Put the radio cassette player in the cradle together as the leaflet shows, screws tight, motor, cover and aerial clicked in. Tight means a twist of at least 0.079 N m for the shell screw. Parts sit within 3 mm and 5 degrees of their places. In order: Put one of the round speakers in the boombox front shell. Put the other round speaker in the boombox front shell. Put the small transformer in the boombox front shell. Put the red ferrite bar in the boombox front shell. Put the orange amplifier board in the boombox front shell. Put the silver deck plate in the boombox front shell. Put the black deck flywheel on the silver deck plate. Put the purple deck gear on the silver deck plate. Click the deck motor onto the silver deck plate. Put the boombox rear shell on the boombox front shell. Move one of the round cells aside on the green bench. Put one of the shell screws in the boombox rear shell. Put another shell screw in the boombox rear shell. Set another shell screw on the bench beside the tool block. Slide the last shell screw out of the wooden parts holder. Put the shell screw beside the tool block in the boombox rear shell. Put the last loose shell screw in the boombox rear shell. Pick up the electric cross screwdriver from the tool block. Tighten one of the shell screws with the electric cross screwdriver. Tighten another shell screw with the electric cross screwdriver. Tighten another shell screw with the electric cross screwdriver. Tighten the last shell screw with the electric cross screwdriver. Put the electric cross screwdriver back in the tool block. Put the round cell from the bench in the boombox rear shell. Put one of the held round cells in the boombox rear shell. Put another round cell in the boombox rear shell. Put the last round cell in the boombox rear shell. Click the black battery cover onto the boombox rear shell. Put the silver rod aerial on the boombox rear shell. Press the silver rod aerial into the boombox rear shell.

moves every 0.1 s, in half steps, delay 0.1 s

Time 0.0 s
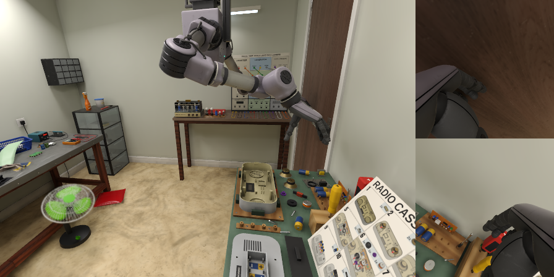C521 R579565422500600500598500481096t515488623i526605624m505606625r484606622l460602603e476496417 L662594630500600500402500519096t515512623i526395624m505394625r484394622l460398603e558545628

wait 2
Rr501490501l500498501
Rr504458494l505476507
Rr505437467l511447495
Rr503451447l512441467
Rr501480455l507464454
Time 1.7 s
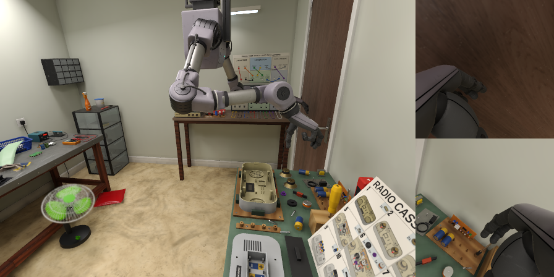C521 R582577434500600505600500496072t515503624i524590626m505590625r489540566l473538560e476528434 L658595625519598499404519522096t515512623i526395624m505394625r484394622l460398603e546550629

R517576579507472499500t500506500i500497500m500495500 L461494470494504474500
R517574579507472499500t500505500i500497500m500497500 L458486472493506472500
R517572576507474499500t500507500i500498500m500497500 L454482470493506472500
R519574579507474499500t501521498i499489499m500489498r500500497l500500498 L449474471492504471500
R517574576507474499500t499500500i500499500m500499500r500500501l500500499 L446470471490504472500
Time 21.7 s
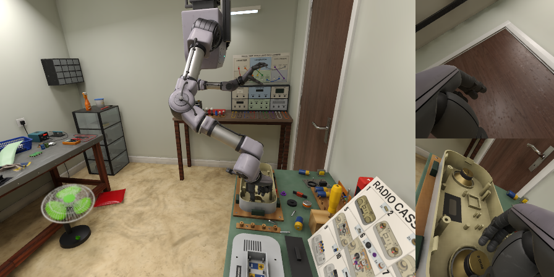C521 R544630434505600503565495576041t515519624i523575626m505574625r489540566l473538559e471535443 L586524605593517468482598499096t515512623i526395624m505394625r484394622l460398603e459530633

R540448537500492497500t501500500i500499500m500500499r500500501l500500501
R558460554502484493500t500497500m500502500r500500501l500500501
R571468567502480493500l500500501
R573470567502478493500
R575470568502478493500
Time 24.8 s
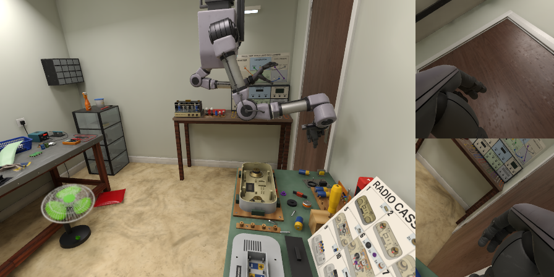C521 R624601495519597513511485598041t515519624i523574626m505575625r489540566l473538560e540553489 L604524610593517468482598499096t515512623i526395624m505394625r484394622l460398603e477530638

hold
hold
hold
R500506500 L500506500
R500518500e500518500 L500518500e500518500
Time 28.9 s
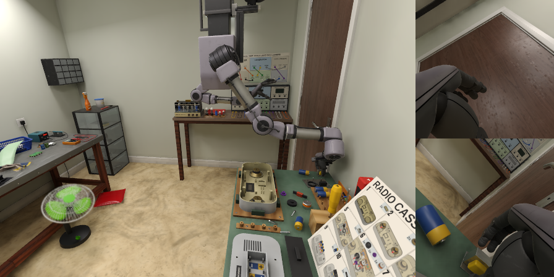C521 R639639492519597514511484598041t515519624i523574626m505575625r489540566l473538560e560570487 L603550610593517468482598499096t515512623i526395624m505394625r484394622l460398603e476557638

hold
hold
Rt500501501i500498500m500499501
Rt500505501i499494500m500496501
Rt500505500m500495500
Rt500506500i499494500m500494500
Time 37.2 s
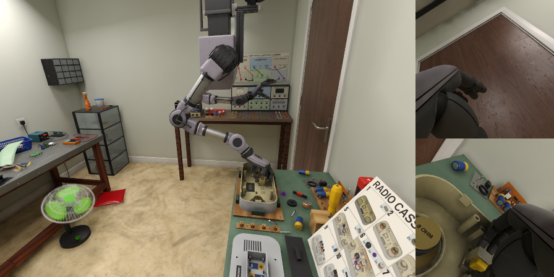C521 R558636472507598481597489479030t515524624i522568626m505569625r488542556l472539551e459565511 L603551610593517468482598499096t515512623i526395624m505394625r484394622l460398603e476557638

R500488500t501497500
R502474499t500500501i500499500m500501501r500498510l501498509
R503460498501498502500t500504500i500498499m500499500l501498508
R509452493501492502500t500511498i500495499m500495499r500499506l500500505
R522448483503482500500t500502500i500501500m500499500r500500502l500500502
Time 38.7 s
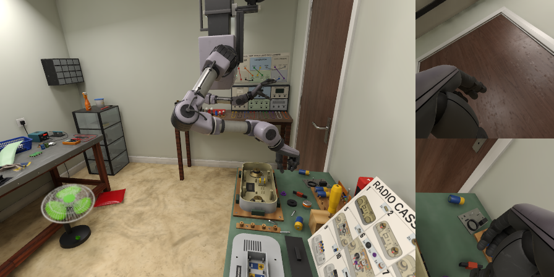C521 R582615453508600497591494540026t515526625i522567625m505568625r489540566l473537560e478548441 L603551610593517468482598499096t515512623i526395624m505394625r484394622l460398603e476557638

R539542469507466502500
R536546474506466501500
R533550477506466501500
R528542480504472502500
R523534484504478502500
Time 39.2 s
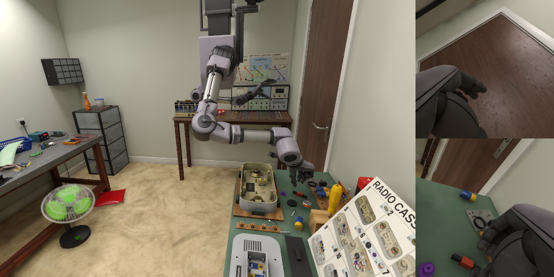C521 R590626446507600504577492563026t515526625i522567625m505568625r489540566l473537560e492558443 L603551610593517468482598499096t515512623i526395624m505394625r484394622l460398603e476557638

R514524489501486502500
R508514494500492500500
R503506498500496500500
hold
R500500500
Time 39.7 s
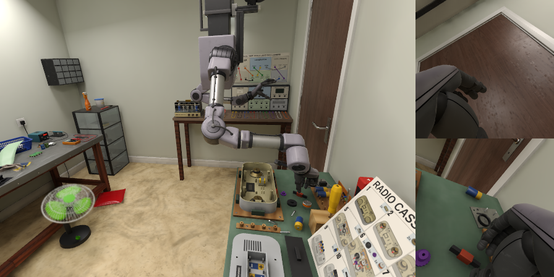C521 R593630444506600506571491570026t515526625i522567625m505568625r489540566l473537560e501564447 L603551610593517468482598499096t515512623i526395624m505394625r484394622l460398603e476557638

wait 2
R502508506
R503516513
R504526525
R506534526
R505536519
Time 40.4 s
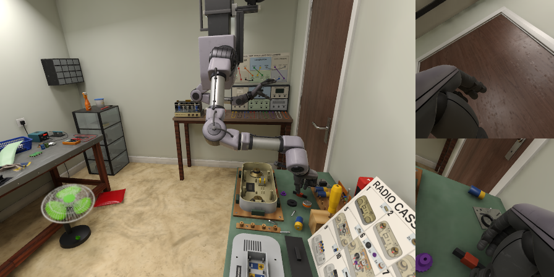C521 R594636448506600506571491570026t515526625i522567625m505568625r489540566l473537560e503568452 L603551610593517468482598499096t515512623i526395624m505394625r484394622l460398603e476557638

R503532510
R500526503
R500518503
R500508500
hold
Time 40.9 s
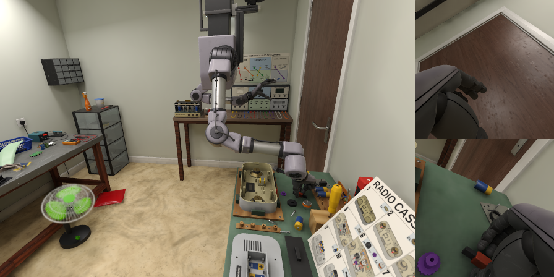C521 R595641450506600506571491570026t515526625i522567625m505568625r489540566l473537560e505571456 L603551610593517468482598499096t515512623i526395624m505394625r484394622l460398603e476557638

hold
R500500500t500503500i500499500m500499500
Rt500506500i500496500m500496500
Rm500496500
Rt500505500i500496500m500496500
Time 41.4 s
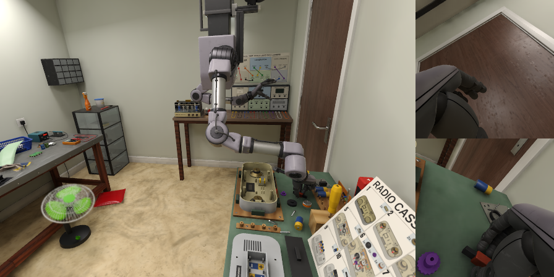C521 R595641450506600506571491570018t515531625i522564625m505564625r489540566l473537560e505571456 L603551610593517468482598499096t515512623i526395624m505394625r484394622l460398603e476557638

Rt500505500i500496500m500496500
Rt500505500i500496500m500496500
Rt500505500i500495500m500496500
Rt500501499i500499500m500500501
Rt500507498i500497499m500498499r500500499l500500499
Rt501514495i500494498m500495497r500500497l500500497
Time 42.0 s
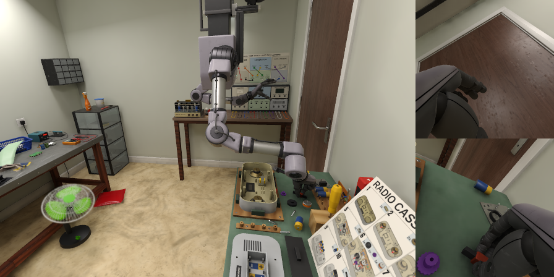C521 R595641450506600506571491570011t515535625i522560626m505561626r489540566l473537560e505571456 L603551610593517468482598499096t515512623i526395624m505394625r484394622l460398603e476557638

Rt502518493i499492497m500492496
Rt502517494r500500497l500500497
Ri499491497m500492497r500500497
Rl500500498
Rr500500497l500500498
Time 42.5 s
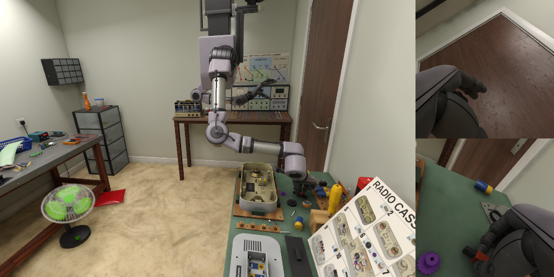C521 R594641450506600506571491570008t515537624i522560625m505560625r489540561l473538555e505571456 L603551610593517468482598499096t515512623i526395624m505394625r484394622l460398603e476557638

R500498500
R499486498r500501497l500501498
R496472498498502501500
R482456494497510505500
R468444489493520511500r500501499l500501499
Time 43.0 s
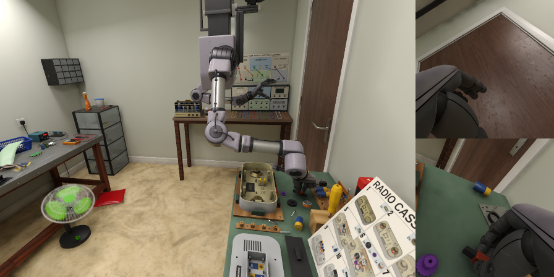C521 R594637449506600505572492569008t515537624i522560625m505560625r488541557l473538553e501569453 L603551610593516468482598499096t515512623i526395624m505394625r484394622l460398603e476557638

R456434486491526515500
R453432486491530515500
R452442487493532513500r500501499l500501499
R450460489492534512500
R450476491490534510500
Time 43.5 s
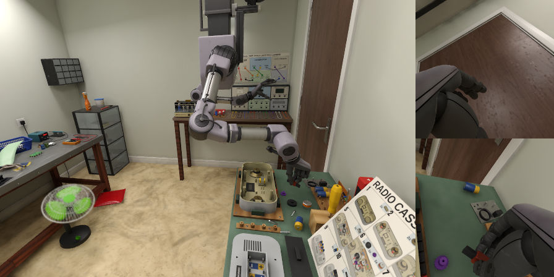C521 R582621446494600498587507549008t515537624i522560625m505560625r488542556l472540551e485551440 L603551610593517468482598499096t515512623i526395624m505394625r484394622l460398603e476557638

R451490493489534506500
R452498494491536502500
R451500496493536498500
R453500502493536495500
R453500509495536494500
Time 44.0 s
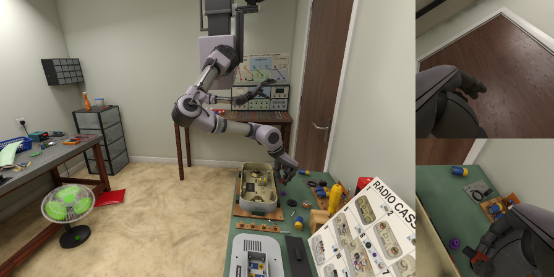C521 R570619444489599493597512521008t515537624i522560625m505560625r488543556l472540551e476539436 L603551610593517468482598499096t515512623i526395624m505394625r484394622l460398603e476557638

R457504519498534488500
R459508525500532484500
R461524534505528481500
R463542540508524478500
R471548538508518481500
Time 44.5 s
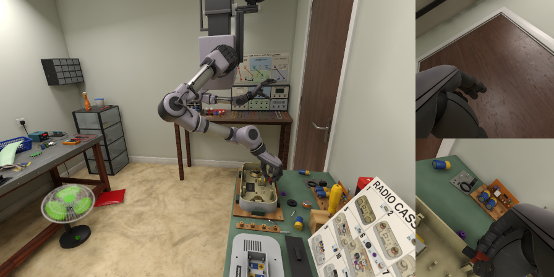C521 R558623450500600495599499490008t515537624i522560625m505560625r488543556l472540551e457544455 L603551610593517468482598499096t515512623i526395624m505394625r484394622l460398603e476557638

R481546531507512487500
R494534515504506492500
R498522504
R500512500
hold
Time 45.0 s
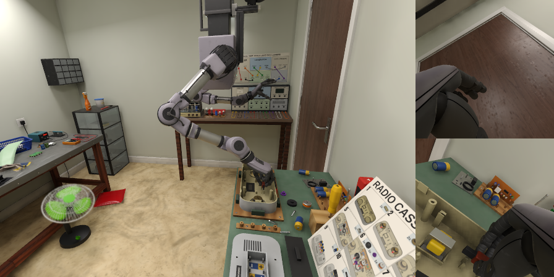C521 R555632456509600499598491482008t515537624i522560625m505560625r488543556l472540551e454552470 L603551610593517468482598499096t515512623i526395624m505394625r484394622l460398603e476557638

hold
hold
hold
R497506500
R497512500
R498512501502500499500
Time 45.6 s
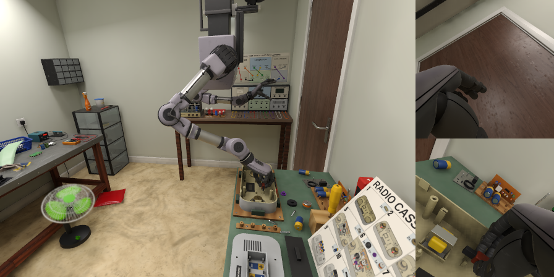C521 R555633456509600499598491482008t515537624i522560625m505560625r488543556l472540551e454553471 L603551610593517468482598499096t515512623i526395624m505394625r484394622l460398603e476557638

R500510500
hold
R500502500
hold
hold
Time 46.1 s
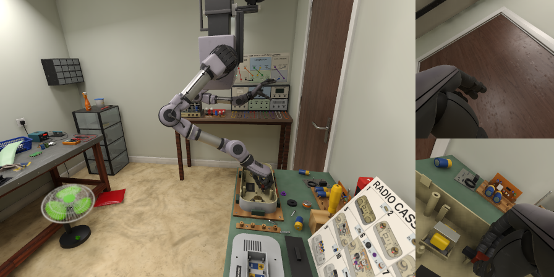C521 R555635456509600499598491482008t515537624i522560625m505560625r488543556l472540551e454554472 L603551610593517468482598499096t515512623i526395624m505394625r484394622l460398603e476557638

R500508500
R500514500
R500516500t503516495i499490497m500491496
R500514500
R500510500
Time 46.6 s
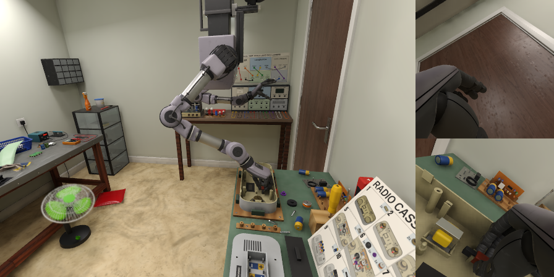C521 R555638456509600499598491482008t515537624i522560625m505560625r488543556l472540551e455556474 L603551610593517468482598499096t515512623i526395624m505394625r484394622l460398603e476557638

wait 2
Rt501508497i500495498m500496498
Rt499500500i500499500m500499500
Rt500499500i500501500m500501500
hold
Rt500499500i500501500m500501500
Ri500501500m500501500
